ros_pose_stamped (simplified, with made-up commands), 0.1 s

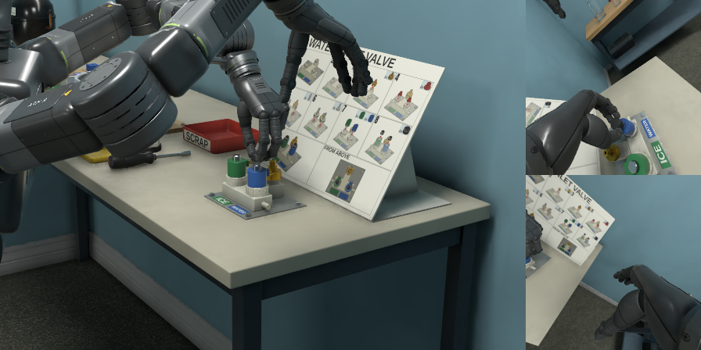R 541 -220 282, 0 0 -100, 92 38 0, 96, tips 15 -12 123, 21 106 124, 4 106 125, -13 107 122, -28 104 102. L 494 52 108, 0 0 -100, -50 87 0, 16, tips 15 -31 124, 23 -62 125, 5 -61 125, -10 -42 56, -22 -42 51. Camera 261 -1452 564, 15 94 -31, 99 -16 1
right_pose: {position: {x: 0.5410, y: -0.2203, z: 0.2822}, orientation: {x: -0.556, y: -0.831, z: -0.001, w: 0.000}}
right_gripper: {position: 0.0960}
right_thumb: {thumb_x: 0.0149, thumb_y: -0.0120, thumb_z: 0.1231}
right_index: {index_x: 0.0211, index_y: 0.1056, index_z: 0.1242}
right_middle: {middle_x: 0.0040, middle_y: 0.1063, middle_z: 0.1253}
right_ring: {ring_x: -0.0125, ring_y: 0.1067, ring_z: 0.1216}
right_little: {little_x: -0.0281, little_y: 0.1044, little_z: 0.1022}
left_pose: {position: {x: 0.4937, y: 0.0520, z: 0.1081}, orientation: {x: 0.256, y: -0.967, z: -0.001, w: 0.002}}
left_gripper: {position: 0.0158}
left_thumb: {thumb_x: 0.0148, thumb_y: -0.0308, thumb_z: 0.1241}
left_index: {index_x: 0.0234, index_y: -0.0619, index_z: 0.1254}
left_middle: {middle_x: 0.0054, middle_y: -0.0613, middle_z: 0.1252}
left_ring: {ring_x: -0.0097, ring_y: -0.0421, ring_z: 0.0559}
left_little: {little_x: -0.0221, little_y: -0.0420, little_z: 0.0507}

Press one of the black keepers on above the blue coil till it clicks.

right_pose: {position: {x: 0.5411, y: -0.2205, z: 0.2821}, orientation: {x: -0.556, y: -0.832, z: -0.001, w: 0.000}}
left_pose: {position: {x: 0.4929, y: 0.0517, z: 0.1060}, orientation: {x: 0.256, y: -0.967, z: 0.004, w: 0.000}}
left_gripper: {position: 0.0007}
left_thumb: {thumb_x: 0.0155, thumb_y: -0.0479, thumb_z: 0.1184}
left_index: {index_x: 0.0220, index_y: -0.0526, index_z: 0.1225}
left_middle: {middle_x: 0.0054, middle_y: -0.0523, middle_z: 0.1216}
left_ring: {ring_x: -0.0098, ring_y: -0.0423, ring_z: 0.0558}
left_little: {little_x: -0.0218, little_y: -0.0421, little_z: 0.0506}
